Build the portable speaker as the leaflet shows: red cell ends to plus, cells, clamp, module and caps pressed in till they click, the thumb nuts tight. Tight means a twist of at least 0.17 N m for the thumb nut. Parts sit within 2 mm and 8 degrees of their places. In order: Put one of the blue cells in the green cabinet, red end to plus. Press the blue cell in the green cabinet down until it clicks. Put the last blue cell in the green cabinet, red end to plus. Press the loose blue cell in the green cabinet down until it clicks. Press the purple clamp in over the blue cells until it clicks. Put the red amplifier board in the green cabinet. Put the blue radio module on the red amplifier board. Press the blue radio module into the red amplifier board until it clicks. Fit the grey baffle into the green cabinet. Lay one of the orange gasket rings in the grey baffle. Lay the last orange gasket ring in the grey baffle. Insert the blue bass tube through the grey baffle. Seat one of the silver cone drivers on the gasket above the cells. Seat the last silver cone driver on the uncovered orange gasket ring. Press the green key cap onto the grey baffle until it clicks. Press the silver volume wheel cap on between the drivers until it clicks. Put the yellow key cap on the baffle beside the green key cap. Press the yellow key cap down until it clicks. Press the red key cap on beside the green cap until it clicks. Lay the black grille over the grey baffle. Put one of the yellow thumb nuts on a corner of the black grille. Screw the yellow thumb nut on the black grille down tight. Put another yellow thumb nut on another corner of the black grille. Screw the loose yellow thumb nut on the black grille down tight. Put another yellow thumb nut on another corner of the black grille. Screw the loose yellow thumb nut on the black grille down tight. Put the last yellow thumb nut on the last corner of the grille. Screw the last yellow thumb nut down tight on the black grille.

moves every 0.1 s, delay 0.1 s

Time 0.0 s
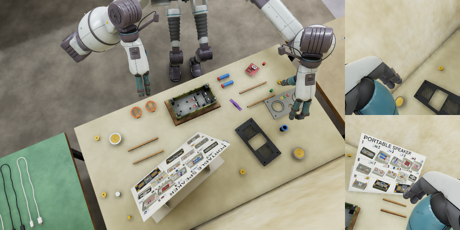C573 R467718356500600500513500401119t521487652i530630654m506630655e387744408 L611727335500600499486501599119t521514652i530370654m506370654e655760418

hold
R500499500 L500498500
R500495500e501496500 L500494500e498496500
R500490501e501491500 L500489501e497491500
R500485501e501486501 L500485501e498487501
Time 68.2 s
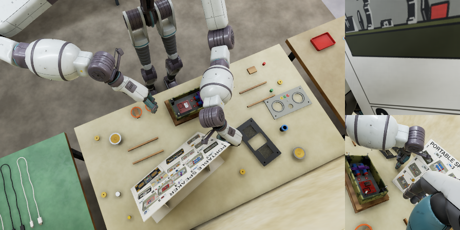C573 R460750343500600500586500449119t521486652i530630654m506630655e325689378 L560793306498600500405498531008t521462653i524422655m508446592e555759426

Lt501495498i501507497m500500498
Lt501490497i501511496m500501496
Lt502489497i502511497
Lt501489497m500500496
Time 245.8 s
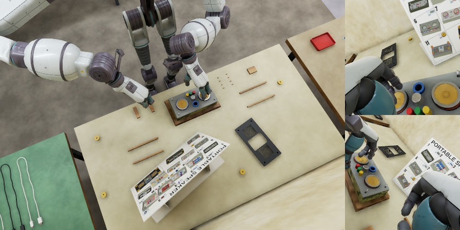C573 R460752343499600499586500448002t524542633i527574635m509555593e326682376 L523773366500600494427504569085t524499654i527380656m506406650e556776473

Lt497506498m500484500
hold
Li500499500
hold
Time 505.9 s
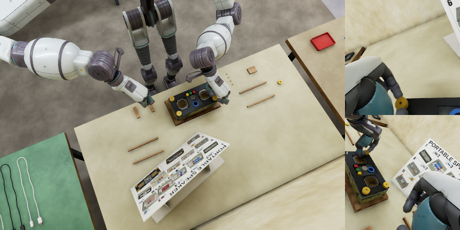C573 R460750343500600499585500447015t524534633i526583635m509555592e325686378 L548780358502600497419503559009t524463633i526423636m508445590e570770472

Lt497495498i503505498
Lt496494498i505506498
Lt495494498i505507498
Lt495493499i505508498
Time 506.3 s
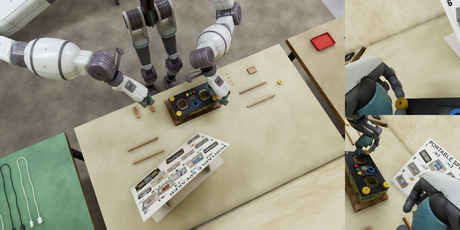C573 R460750343500600499585500447015t524534633i526583635m509555592e325686378 L548780358502600497419503559007t520462633i531423636m508445590e570770472

Lt496492499i504508498
Lt497492499i502508498
Lt499493499
Lt497500500i502500500
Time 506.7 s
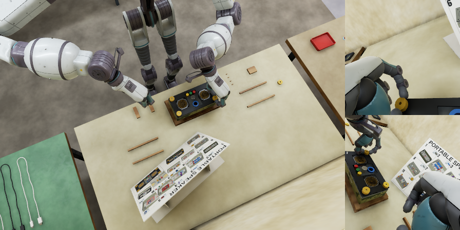C573 R460750343500600499585500447015t524534633i526583635m509555592e325686378 L548780357502600497419503559001t512458633i538427636m508445590e570770472

Lt496503500i504498500
Lt497504500i503497500
Lt502505500i497495500
Lt509505500i491494500
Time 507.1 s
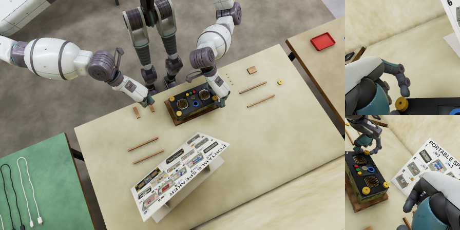C573 R460750343500600499585500447015t524534633i526583635m509555592e325686378 L548780358502600497419503559005t509460633i541425636m508445590e570770472

Lt514505500i488494500
Lt512503500i490497499
Lt507499500i494501499
Lt502496499i497506499
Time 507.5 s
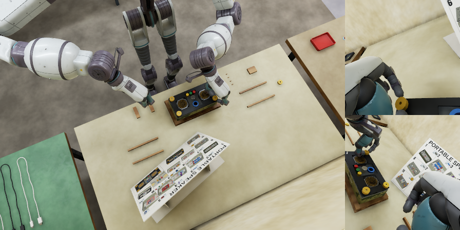C573 R460750343500600499585500447015t524534633i526583635m509555592e325686378 L548780358502600497419503559013t524465633i527419635m508445590e570770472

Lt501493499i500508499
Lt500494499
Lt499495499i502505499
Lt497495498i502505498
Lt496495498i504506498
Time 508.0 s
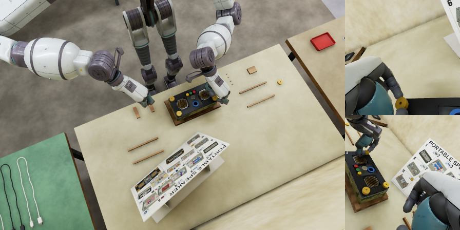C573 R460750343500600499585500447015t524534633i526583635m509555592e325686378 L548780358502600497419503559008t524463633i527423636m508445590e570770472

Lt495494498i505506498
Lt495493499i505507498
Lt495492499i504507498
Lt496492499i503508498
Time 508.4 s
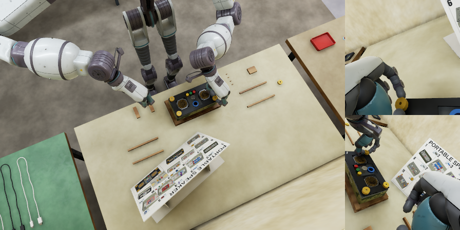C573 R460750343500600499585500447015t524534633i526583635m509555592e325686378 L548780358502600497419503559005t516461633i534424636m508445590e570770472

hold
Lt497499500i502502500
Lt496502500i503499500
Lt496503500i503498500
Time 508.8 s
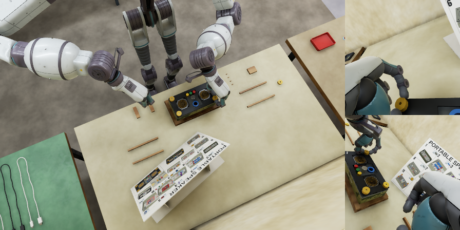C573 R460750343500600499585500447015t524534633i526583635m509555592e325686378 L548780358502600497419503559001t512458633i539427636m508445590e570770472

Lt500505500i500496500
Lt507505500i494494500
Lt512505500i488493500
Lt513503499i488495499
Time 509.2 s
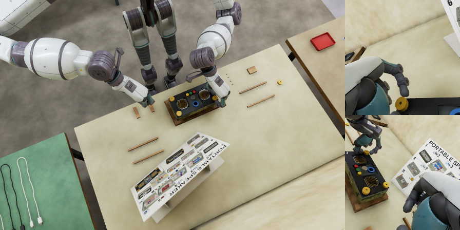C573 R460750343500600499585500447015t524534633i526583635m509555592e325686378 L548780358502600497419503559010t513463633i537421636m508445590e570770472

Lt509501499i492500499
Lt504497499i497505499
Lt501494499i499508499
Lt499493499i500507499
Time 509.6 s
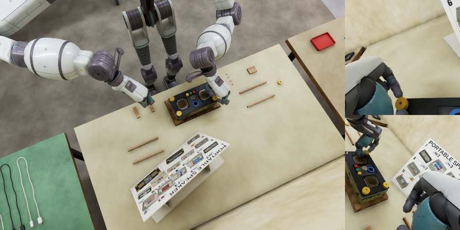C573 R460750343500600499585500447015t524534633i526583635m509555592e325686378 L548780358502600497419503559011t524464632i527421635m508445590e570770472

Li501506499
Lt498495499i502505498
Lt498495499i504506498
Lt496494499i505506498
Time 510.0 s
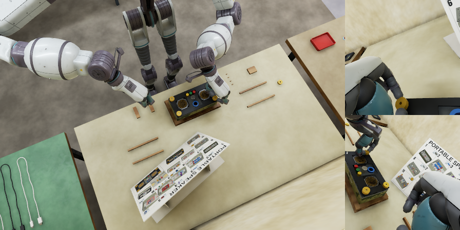C573 R460750343500600499585500447015t524534633i526583635m509555592e325686378 L548780358502600497419503559008t523462633i527423636m508445590e570770472

Lt495493498i505507498
Lt495492498i504507498
Lt496492499i503508498
Li502508498
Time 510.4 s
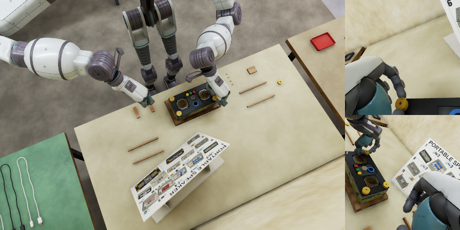C573 R460750343500600499585500447015t524534633i526583635m509555592e325686378 L548780357502600497419503559005t516460633i534425636m508445590e570770472

Lt497498500i503503499
Lt496501500i503500499
Lt495503500i503497500
Lt498504500i501497500
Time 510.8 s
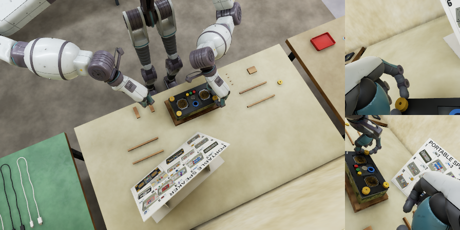C573 R460750343500600499585500447015t524534633i526583635m509555592e325686378 L548780358502600497419503559002t511458633i539427636m508445590e570770472

Lt504505500i496495500
L500500500t511505500i491494500
Lt514504500i488494500
Lt511502500i490498500
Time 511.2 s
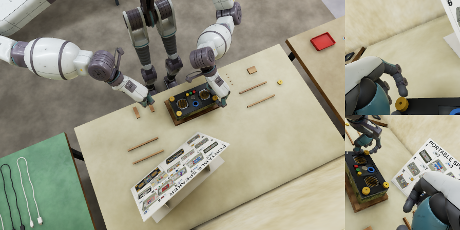C573 R460750343500600499585500447015t524534633i526583635m509555592e325686378 L548780358502600497419503559010t514463633i536421636m508445590e570770472

Lt506499499i495502499
Lt502495499i498507499
Lt501493499i500508499
Lt499494499i501506499
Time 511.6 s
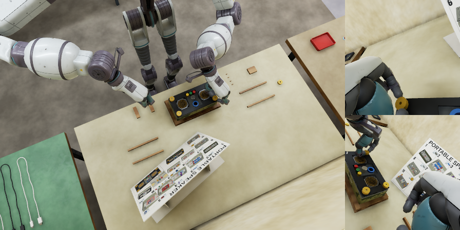C573 R460750343500600499585500447015t524534633i526583635m509555592e325686378 L548780358502600497419503559009t524463632i526422635m508445590e570770472

Lt498495499
Lt497495498i503505498
Lt496494498i504506498
Lt495494498i505507498
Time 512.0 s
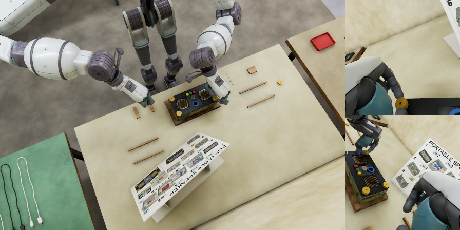C573 R460750343500600499585500447015t524534633i526583635m509555592e325686378 L548780358502600497419503559008t521462633i529423636m508445590e570770472

Lt495493499i505507498
Lt495492499i504508498
Lt497492499i503508498
Lt498493499
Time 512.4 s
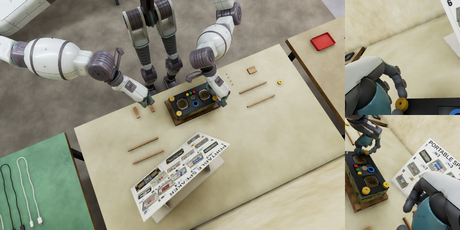C573 R460750343500600499585500447015t524534633i526583635m509555592e325686378 L548780358502600497419503559004t514459633i536426636m508445590e570770472

Lt497499500i502501500
Lt496502500i503498500
Lt497503500
Lt502505500i499496500
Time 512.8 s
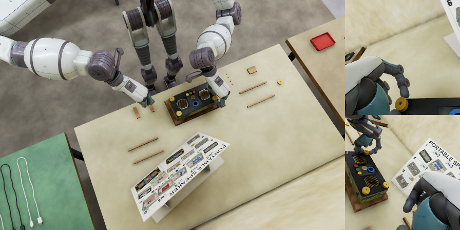C573 R460750343500600499585500447015t524534633i526583635m509555592e325686378 L548780358502600498419503559004t509459633i541425636m508445590e570770472

Lt508505500i493494500
Lt513505500i488494500
Lt512503499i488496499
Lt508500499i493500499
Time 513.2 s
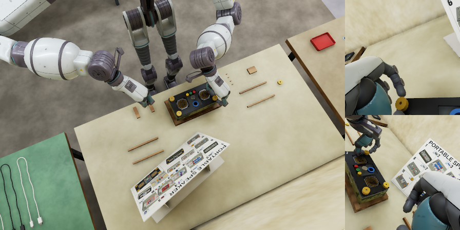C573 R460750343500600499585500447015t524534633i526583635m509555592e325686378 L548780358502600497419503559012t519464633i531419636m508445590e570770472

Lt503497500i497505499
Lt501494500i500508499
Lt499494499
hold
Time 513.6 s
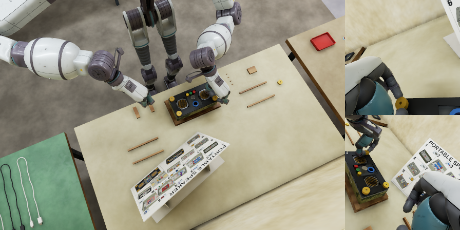C573 R460750343500600499585500447015t524534633i526583635m509555592e325686378 L548780358502600497419503559009t524463633i526423636m508445590e570770472

Lt498495498i503505498
Lt497495498i504506498
Lt495494499i505506498
Lt495493499i505507498
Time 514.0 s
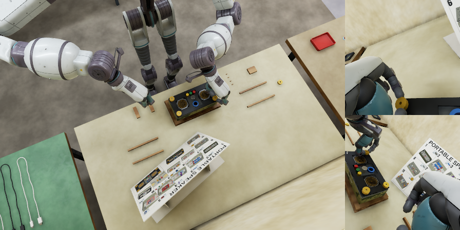C573 R460750343500600499585500447015t524534633i526583635m509555592e325686378 L548780358502600497419503559008t521462633i530423636m508445590e570770472

Lt495492499i504507498
Lt496492498i503507498
Li502507498
Lt497498500i502502500
